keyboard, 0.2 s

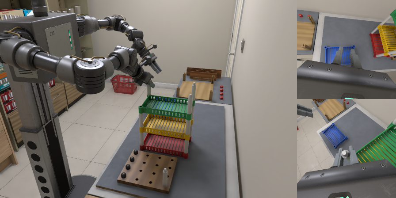R 7 461 1093, 48 71 52, 73 0 -68, 18. L 61 488 1388, 63 71 -33, -47 1 -88, 24. Base. Camera 781, 0 45 90, 100 1 0

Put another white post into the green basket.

R> a1 r9 w1 l1 x18
